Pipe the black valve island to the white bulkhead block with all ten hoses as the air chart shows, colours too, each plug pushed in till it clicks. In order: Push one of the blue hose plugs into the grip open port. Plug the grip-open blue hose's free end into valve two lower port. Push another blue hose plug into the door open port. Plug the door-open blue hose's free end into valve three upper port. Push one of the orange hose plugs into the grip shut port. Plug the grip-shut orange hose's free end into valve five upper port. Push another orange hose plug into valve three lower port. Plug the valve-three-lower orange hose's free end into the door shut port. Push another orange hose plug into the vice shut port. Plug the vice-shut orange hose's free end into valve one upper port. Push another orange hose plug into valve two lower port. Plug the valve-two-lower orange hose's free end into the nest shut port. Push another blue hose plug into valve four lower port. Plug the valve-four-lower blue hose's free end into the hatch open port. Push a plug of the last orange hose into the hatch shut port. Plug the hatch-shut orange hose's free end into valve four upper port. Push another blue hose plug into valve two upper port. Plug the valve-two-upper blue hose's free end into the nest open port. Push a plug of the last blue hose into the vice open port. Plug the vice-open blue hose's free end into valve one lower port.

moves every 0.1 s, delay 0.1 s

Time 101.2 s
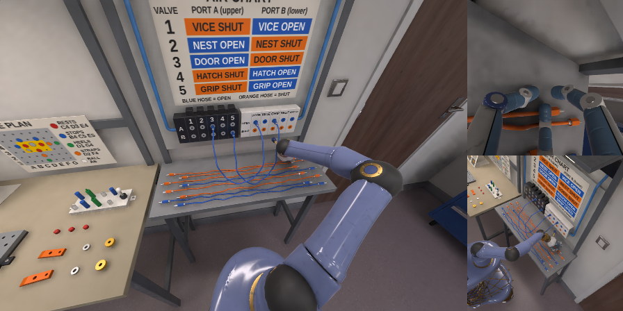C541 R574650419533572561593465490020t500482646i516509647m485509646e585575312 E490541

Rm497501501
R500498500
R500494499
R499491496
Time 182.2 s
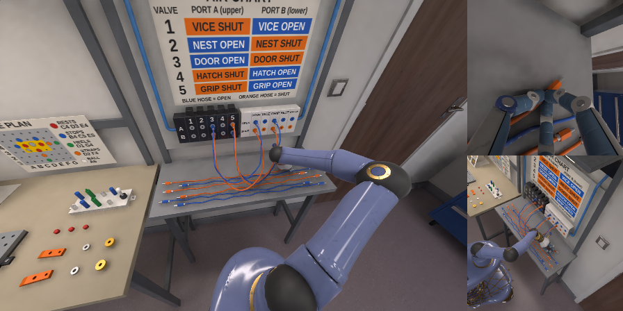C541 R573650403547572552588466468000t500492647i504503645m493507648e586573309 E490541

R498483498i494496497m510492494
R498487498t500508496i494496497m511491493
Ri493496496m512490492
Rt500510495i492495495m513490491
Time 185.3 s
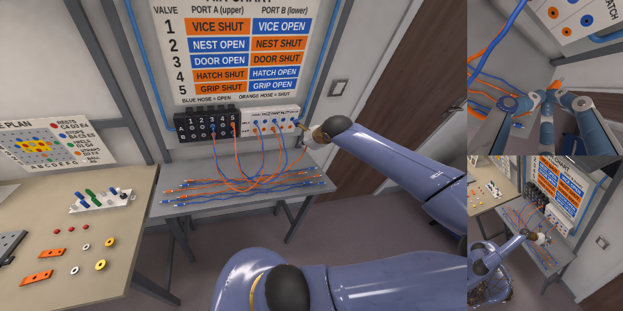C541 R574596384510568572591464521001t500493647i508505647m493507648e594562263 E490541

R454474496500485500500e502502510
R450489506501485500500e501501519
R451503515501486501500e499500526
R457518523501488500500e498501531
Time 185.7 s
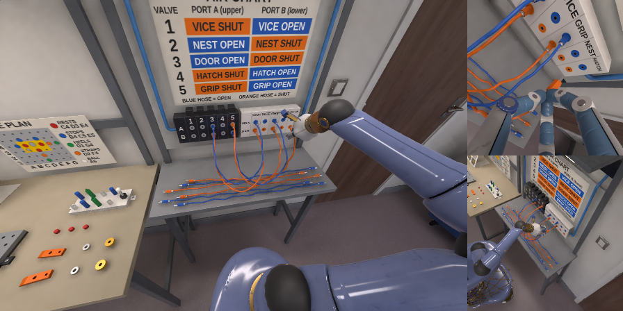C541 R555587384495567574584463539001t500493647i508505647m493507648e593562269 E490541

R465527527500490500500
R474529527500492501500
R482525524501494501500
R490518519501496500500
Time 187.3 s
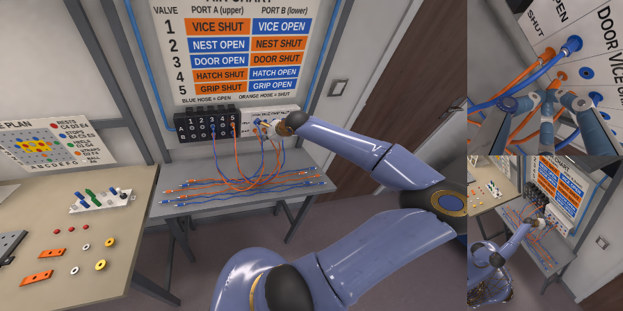C541 R539603403485566573578463550001t500493647i508505647m493507648e590564288 E490541

R500501503
hold
R500500502
R500500503
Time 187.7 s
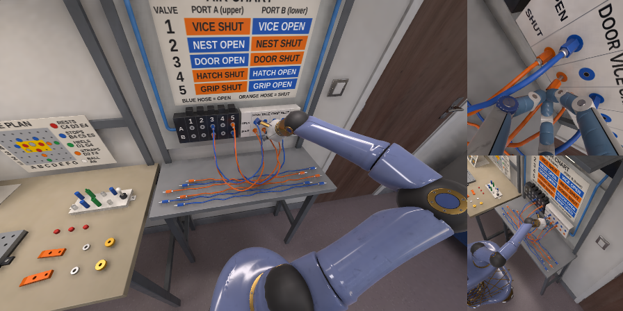C541 R539603404485566573578463550001t500493646i508505647m493507648e590564289 E490541

R499500504
hold
hold
hold
R499500505500501500500
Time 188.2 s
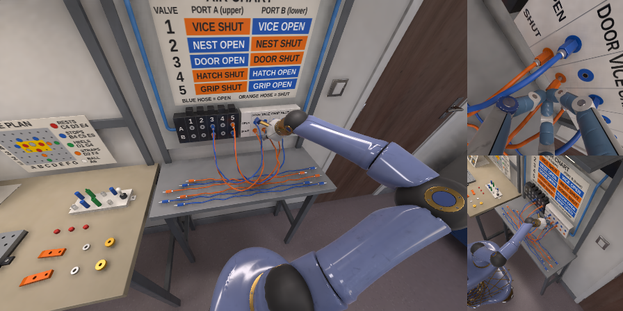C541 R539603405485566573578463550001t500493646i508505647m493507648e590564290 E490541

R498500509
R497499512500501500500
R497500512i499499499
R497500514i499499499
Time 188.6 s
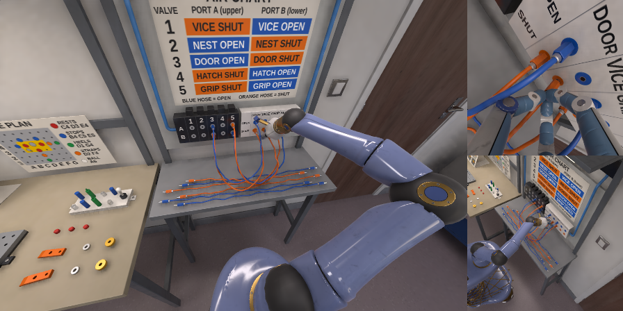C541 R538603408486567573579463549001t500493646i507504647m493507648e588564293 E490541

R497501516
R498500513
R498501511i502500502
R499502505i504502504
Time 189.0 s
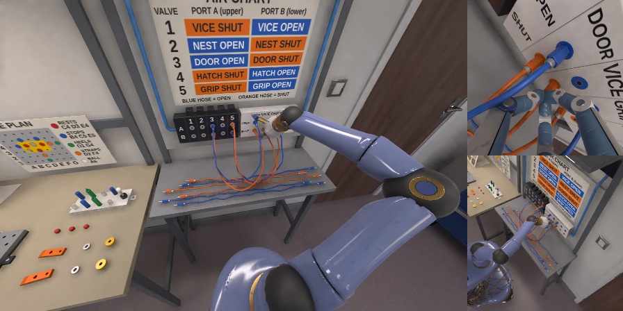C541 R538603410487567573579463549000t500492647i505502645m491504647e587564296 E490541

R500502500i505503504m517491490
R500502497i506505505
R500502496i506505504
R500501497i506505502
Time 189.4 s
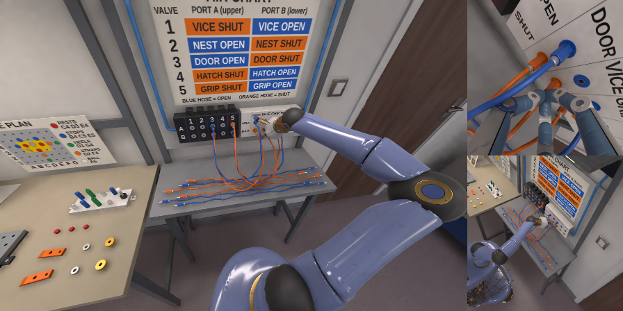C541 R538603408486567573579463549002t500492647i508505648m492505648e588563292 E490541

Ri504503500
Ri503502499
Ri501500498
Rt500497500i499499499m499500499
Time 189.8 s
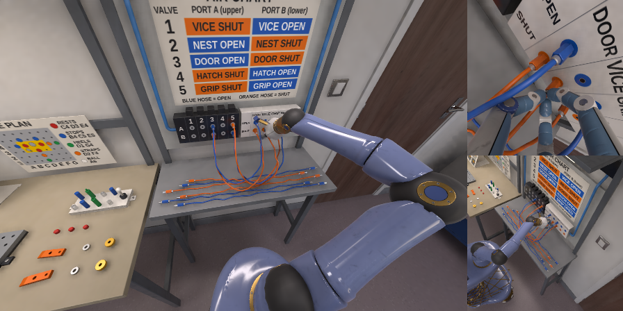C541 R538603408486566573579463549003t500493647i510507647m492505648e588563292 E490541

R500500500t500490500i504501500m494503499
Rt500487499i506503500m491504498
R500499499t500488499i505503500m492503498
R500498498t500492499m496502500
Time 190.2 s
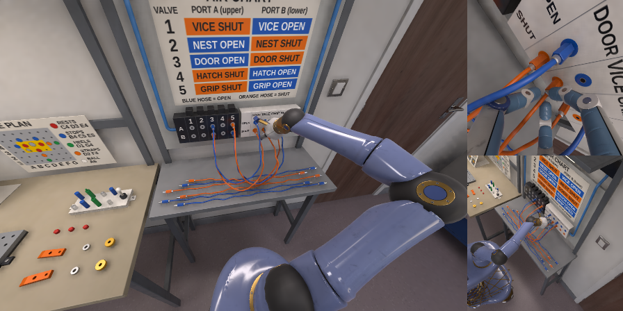C541 R538603408486567573579463549019t500481646i514508646m485509646e588563292 E490541

R501495495t500496500m499500501e503501497
R502492491
R503487484t500501501m501499501
R503483479t500502501
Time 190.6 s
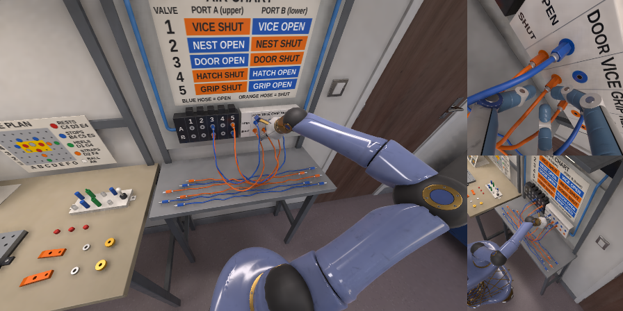C541 R539600404486567573579463548023t500477646i515509647m484509647e589563288 E490541

R503482480t500503501m501500500
R503486485t500503500
R502492492t500503500
R501497497
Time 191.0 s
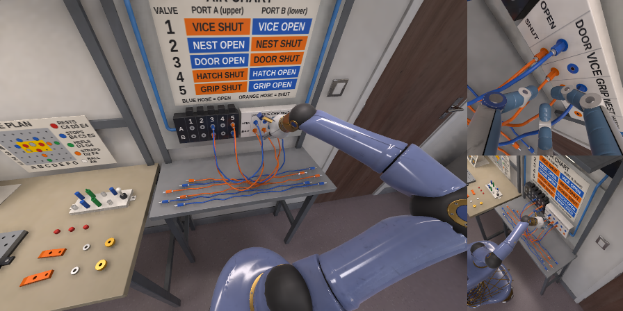C541 R540594397487566574579462548020t500481647i515509647m485509647e590561282 E490541

hold
hold
hold
hold
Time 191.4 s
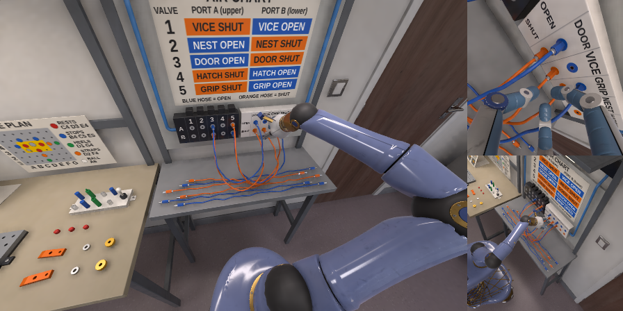C541 R540594397486567573579463548019t500482647i515509647m485509647e590561282 E490541

hold
R496495491500498500500t500499500i502501500m499501500
R490491481499496500500e504502491
R480492472499494500500t500499500e505503489
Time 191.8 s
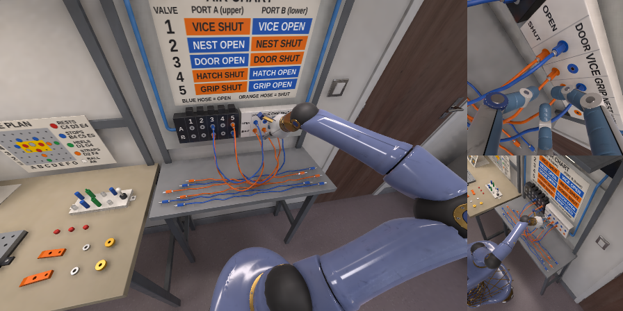C541 R538592393484567573578463551021t500481647i516510647m484509647e591561280 E490541

R470496469499492499500e504502490
R462501467499490499500e502500492
R458506466499489499500e500499495
R455510468498489500500e499499499
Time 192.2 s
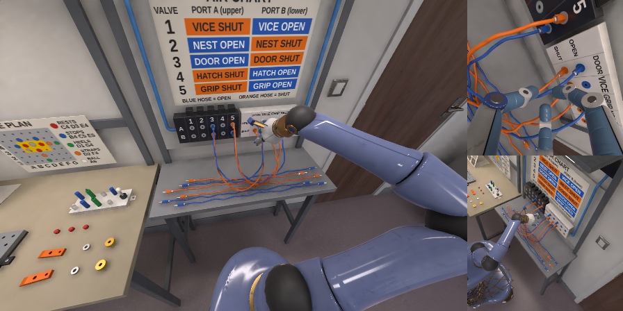C541 R523592380476567570570462560022t500481647i517510647m484510647e592561276 E490541

R454513469498489500500e497498503
R453517472499489500500e495496506
R453520474499489500500e492493509
R452523477499489500500e488491513
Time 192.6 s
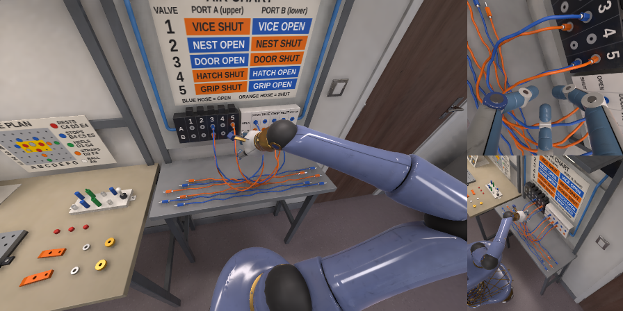C541 R502600367465568564559462572022t500481647i517510647m484510647e589559278 E490541

R452525480498489500500e484490516
R453528483498489500500e479488519
R454530487499489500500e475486520
R455533492499489500500e469484522
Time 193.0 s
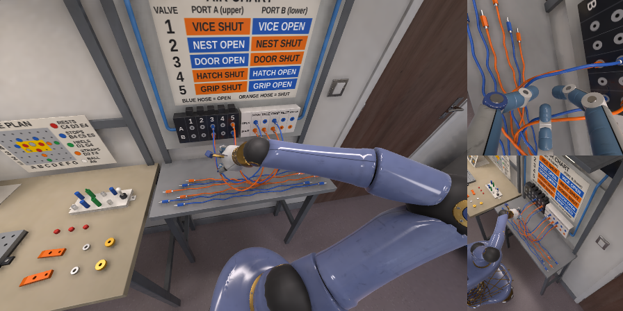C541 R482611360457569558547463580022t500481647i517510647m484510647e580553285 E490541

R456536498499488500500e464484525
R460539505499488500500e461488528
R464540512499487500500e463495534
R470540520499486500500e474510546
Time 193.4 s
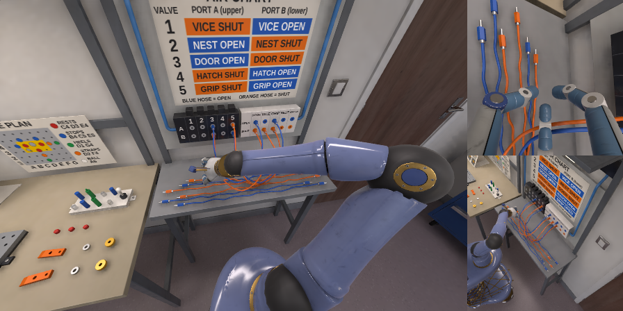C541 R467626362449571549535464587022t500481647i517510647m484510647e564548296 E490541

R476540526500484500500e490526556
R485536527500484499500e506540555
R492529523499485499500
R496520516499488499500
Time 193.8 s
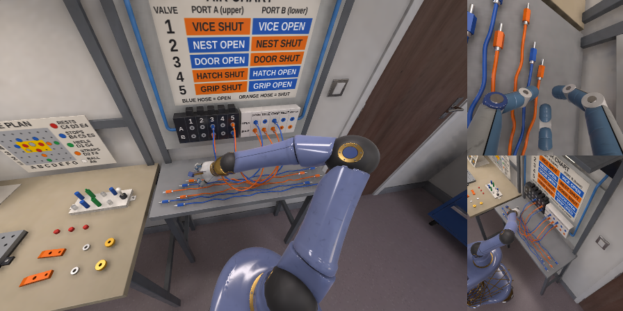C541 R459640372441572536514465593022t500481647i517510647m484510647e564563318 E490541

R498513509500491500500
R499506503500495500500
R500502501
hold
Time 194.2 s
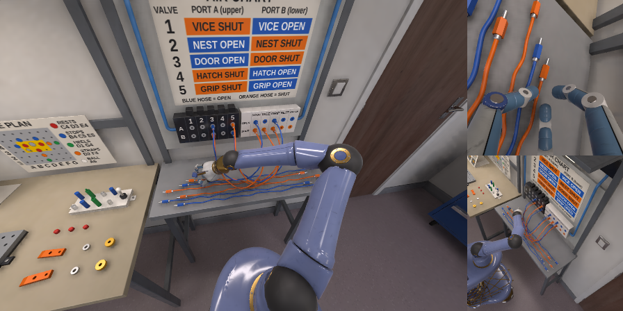C541 R459644374438572531506466594022t500481647i517510647m484510647e568571324 E490541

hold
R494501501i499499500
R488502501
R484502502500499500500
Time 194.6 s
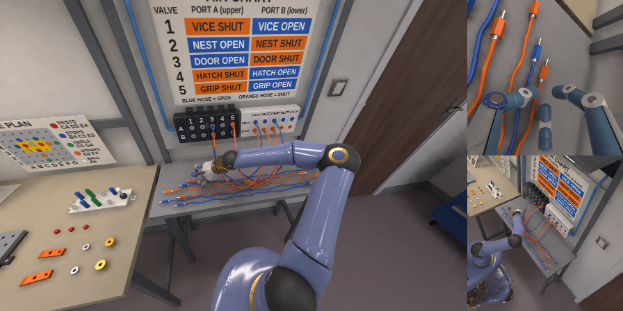C541 R456645374438572531506466594022t500481647i516509647m484510647e565571325 E490541

R484502502
R483503502
R483504502500499500500
R487507503
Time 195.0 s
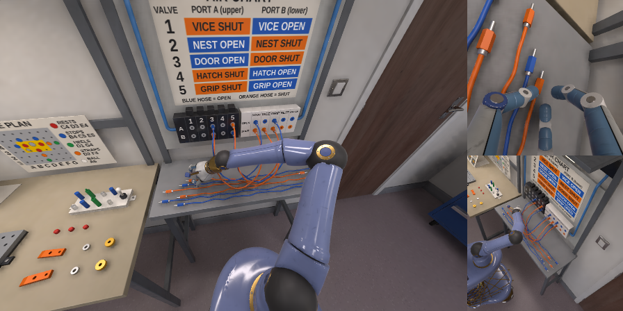C541 R449647375438572529505466594022t500481647i516509647m484510647e559572329 E490541

R492510505
R496507509
R499503514
R500500514
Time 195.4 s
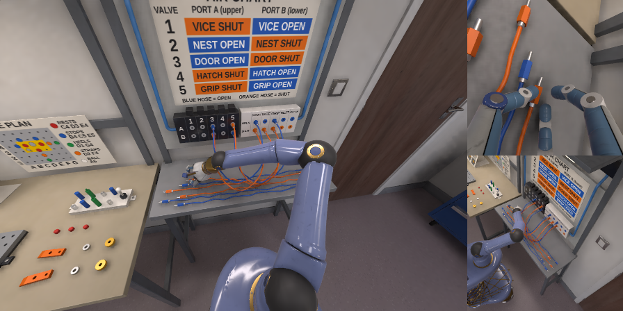C541 R447649379438572529504466594022t500481647i516509647m484510647e557575332 E490541

R499499511
R499500506
hold
hold
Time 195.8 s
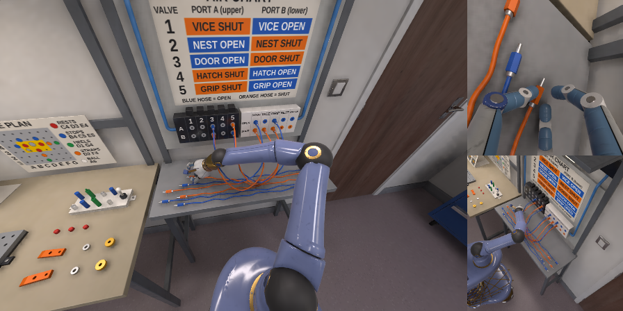C541 R447649382438572529505466594022t500481647i516509647m484510647e556577333 E490541

R500499500
hold
R502499500t500501499i499499499m502499499
R508499499500501500500t500501500i499500500m501499500
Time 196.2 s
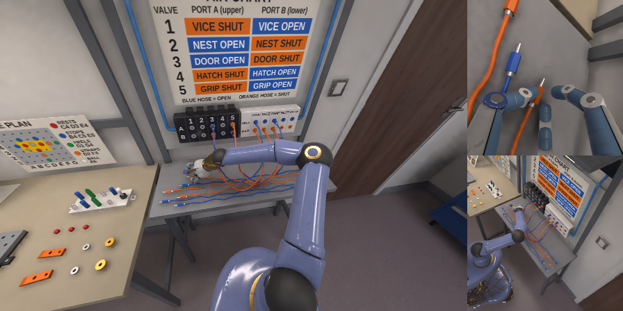C541 R447649382438572530505466594021t500481646i516509646m484510647e557577333 E490541

R513500498500503501500
R513503497500503500500
R511506498500502500500
R506508499
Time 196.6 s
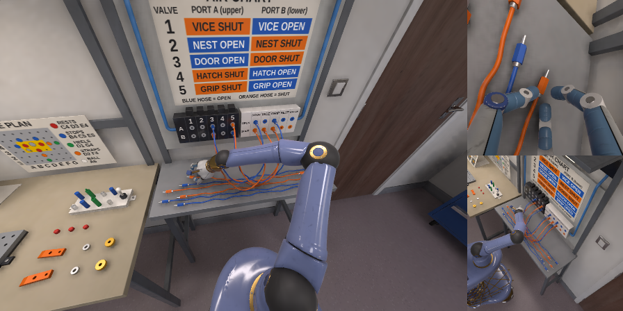C541 R452651381439572532508466593020t500482647i515509647m485509647e559574330 E490541

R502508500
hold
R501505501
Rt500496502
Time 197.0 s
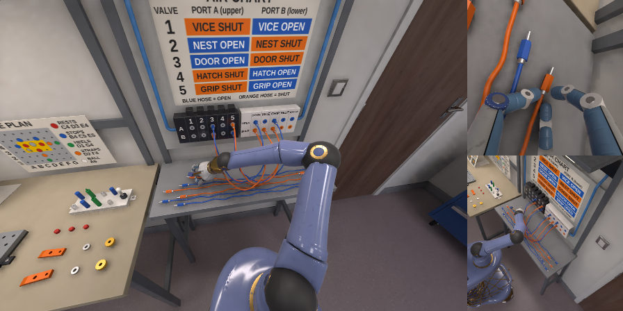C541 R452651381438572532508466594017t500485645i515509647m486510646e559574330 E490541

Rm498499500
Rt500499502i497498500m502497500
Rt500501502i496497500m503497500
Rt500502501i496497500
Rt500502501i495497500m503497500
Rt500502501i495497500m503497500
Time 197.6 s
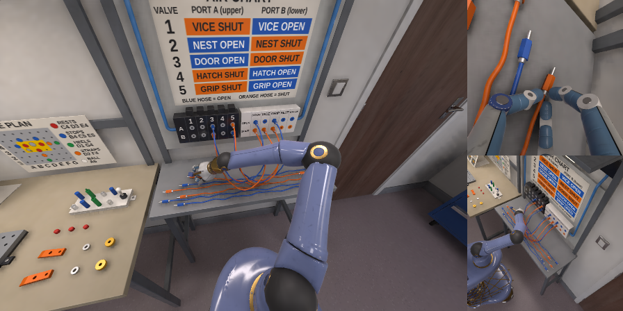C541 R452651381438572532508466594009t500489645i511506647m489508646e559574330 E490541

Rt500502501i499500499m503497500
Rt500503501i500500499m504496500
Rt500504500m500498499
Rt500504500
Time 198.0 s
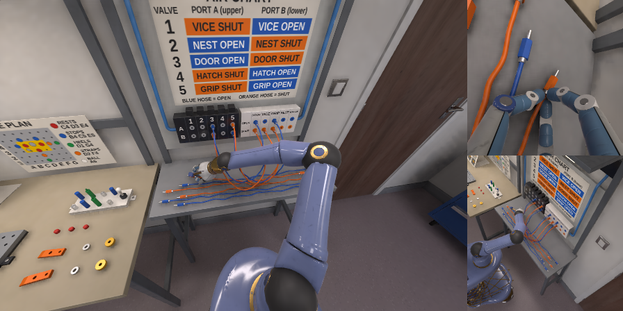C541 R452651381438572532508466593005t500492647i510506646m490507647e559574330 E490541

Rt500505498i493496497m508493496
Rt500506496i491495495m511491494
Rt500504497i492496496m509491495
R500502501
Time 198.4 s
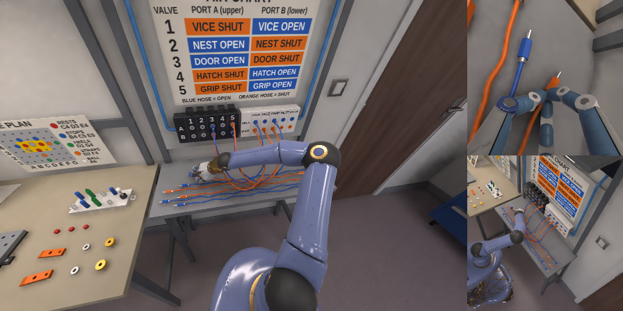C541 R452652381438572532508465593004t500493646i510505646m491507647e559574330 E490541

R500499501
R501494500
R502486499
R503483498t500506497
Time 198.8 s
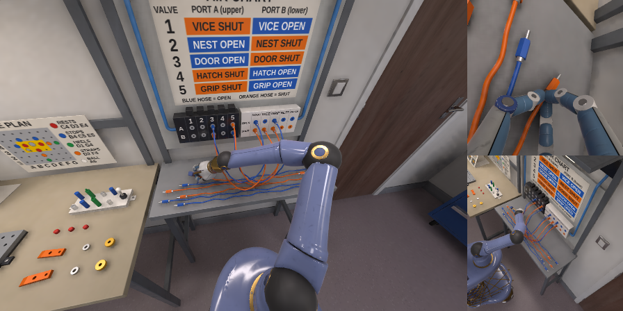C541 R453649381439572532508465593002t500492646i506504645m491507647e560573329 E490541

R502489499t500507497i495497498m510492495
Ri494496497m511492494
Rt500509496i493496496m512491493
Rt500510495i492495495m513491492
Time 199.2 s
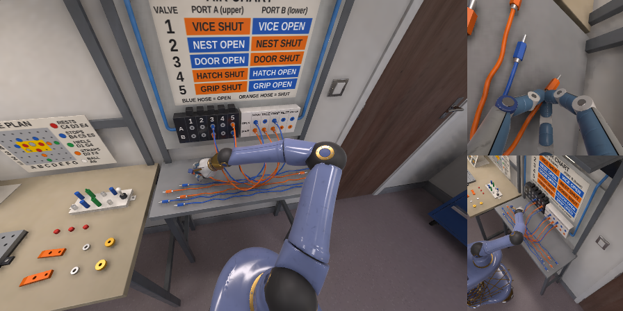C541 R453646381439572532508466594001t500492647i506503645m491507647e561573328 E490541

Rt500511494i491495494m514490491
Ri502501502
Ri502501502
Rm514490491
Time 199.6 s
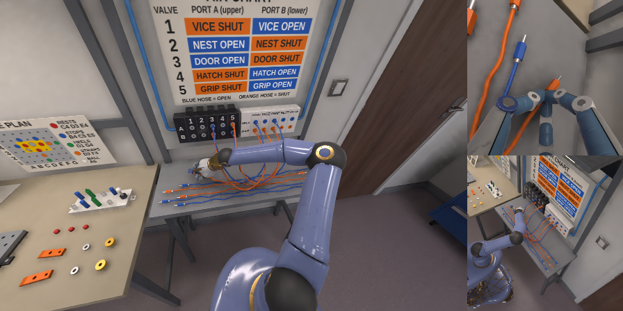C541 R453646381439572532508466594001t500493647i507504646m492507647e561573328 E490541

hold
hold
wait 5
R499493496500504500500
R499486493501508501500e487471483
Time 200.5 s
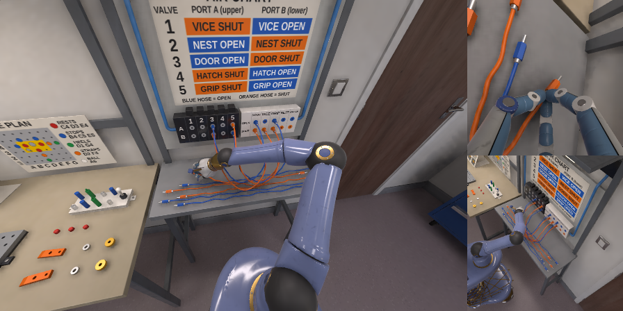C541 R453645380439572533510466593002t500493647i507505647m492507647e560571327 E490541

R497476489501512501500e481459473
R497468488501515501500e477456466
R496459487501518500500
R496454489501519501500
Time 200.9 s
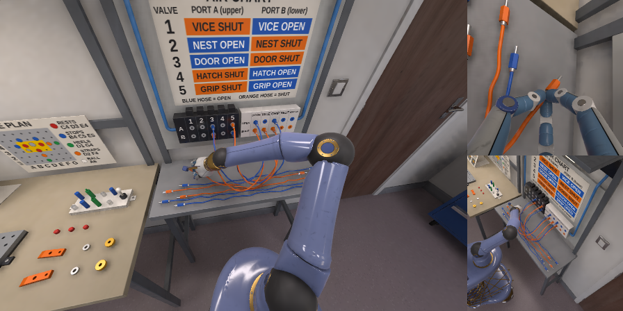C541 R452635377445571545527464590002t500493647i507505647m492507647e552553314 E490541

R497452492501519501500
R498452496502519501500
R499452500502520501500
R500452503502520501500
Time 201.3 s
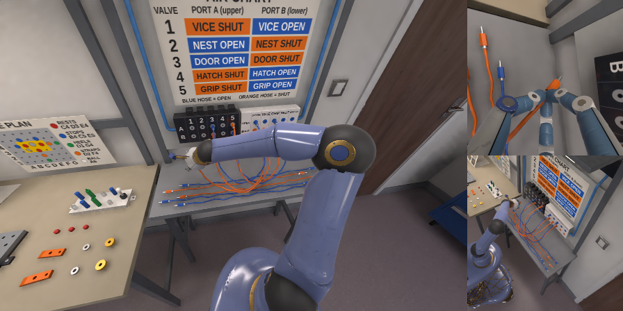C541 R452612375461569561554463576002t500493647i507505647m492507647e543542298 E490541

R501454508501519501500e483492484
R501457512502519501500e483496493
R501465515502517501500e482498500
R500474516502514501500
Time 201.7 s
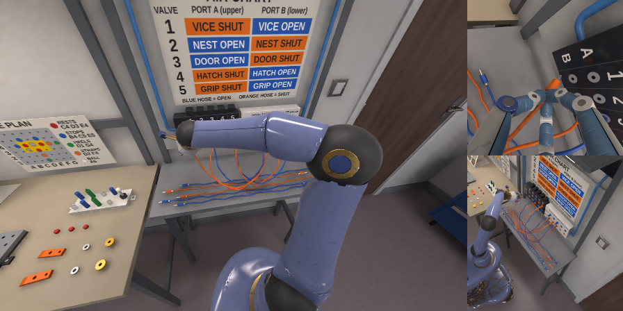C541 R453596378475567570571463560002t500493646i507505647m492507647e536540294 E490541

R500485516501510500500
R499493514501507500500
R499497509
hold
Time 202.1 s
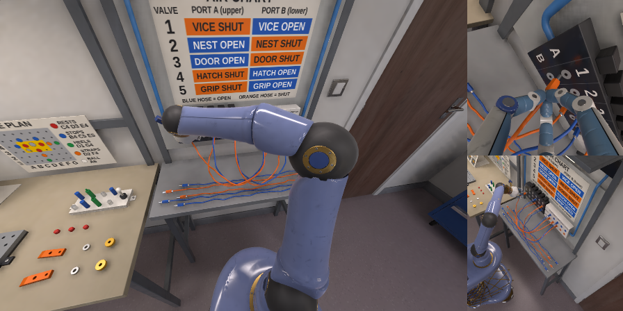C541 R453591385485567573578463550002t500493646i507505647m492507647e533541298 E490541

hold
hold
hold
hold
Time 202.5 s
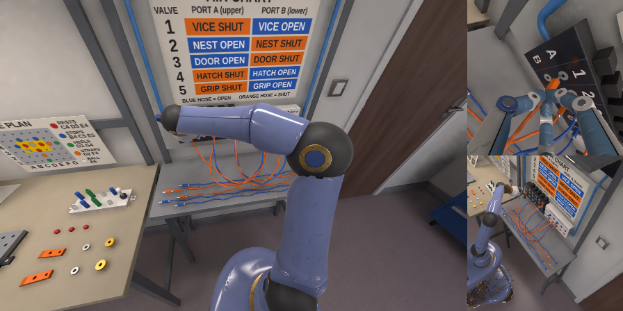C541 R453591385485566573578463550002t500493646i507505647m492507647e533541298 E490541

R501501504500503500500
R501502507500506500500
R501502507
R502502504
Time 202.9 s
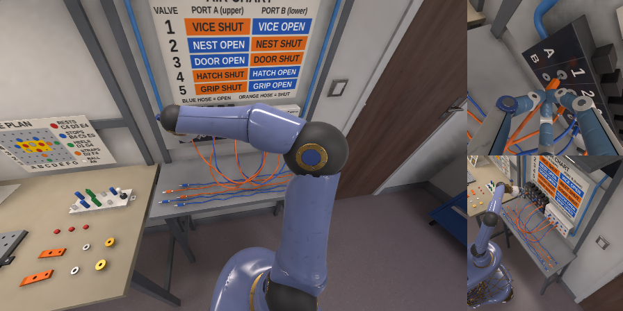C541 R453591387489566574581463546002t500493646i507505647m492507647e531542300 E490541

R502502503
R501502503
R500501503
R501501502
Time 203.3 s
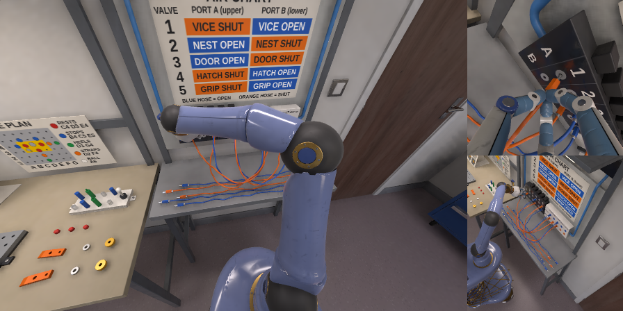C541 R454592388489566574581463546002t500493646i507505647m492507647e531543301 E490541

R501501503
R500500503
R499500503
R499499503
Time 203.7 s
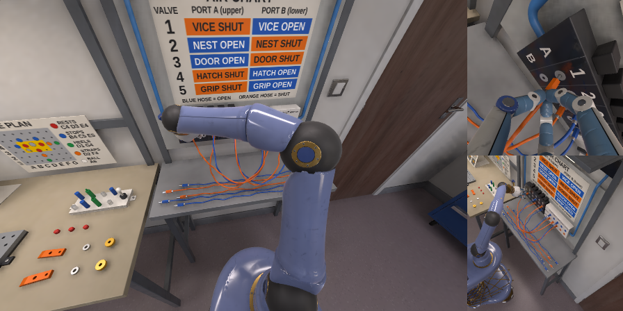C541 R454593389489566574581463546002t500493646i507505647m492507647e531543302 E490541

hold
hold
hold
hold
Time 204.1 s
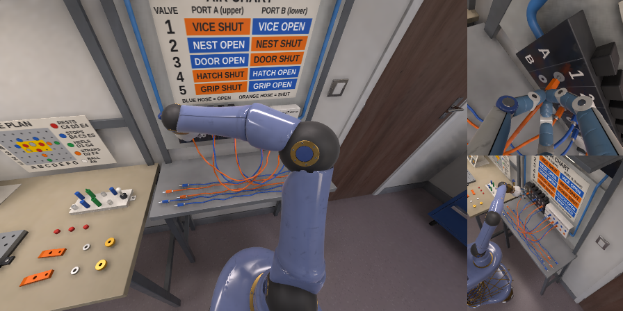C541 R454592390489566574581462546002t500493646i507505647m492507647e531544303 E490541

hold
R499500505
R498500509501501500500
R498501512
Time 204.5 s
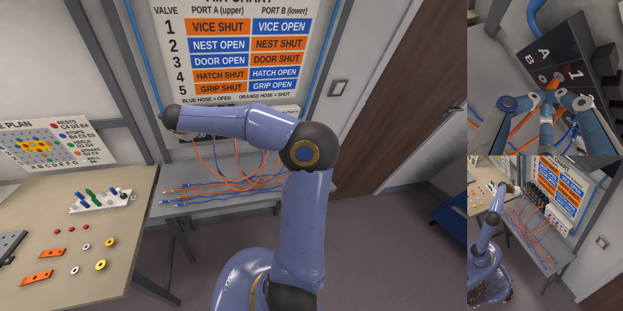C541 R453592391489566574581462546002t500493646i507505647m492507647e530544304 E490541

R498500513
R499500514
R499501516i501499501
R499501513i502499502
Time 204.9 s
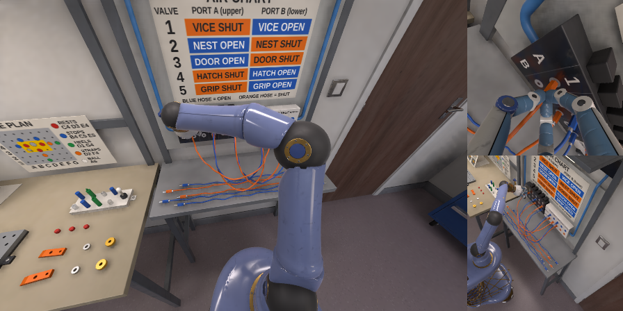C541 R452592394490566574581462545000t500493646i505504645m492506647e529546308 E490541

Ri505500503
R500502506i507501504
R501502501i510502505
R502502498i512504505
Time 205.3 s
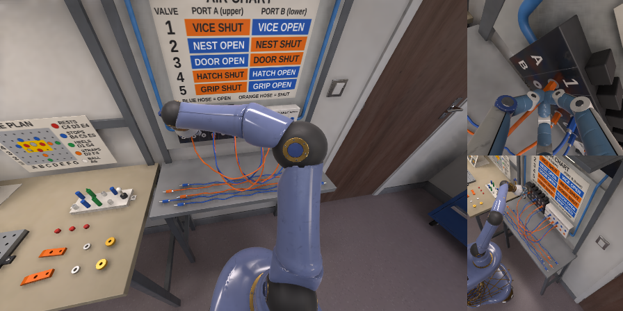C541 R452592394490566574581462545000t500492647i505503646m490504647e529546307 E490541

R502502496i512504505
R501501497i512505504
Ri510504503
Ri507504503
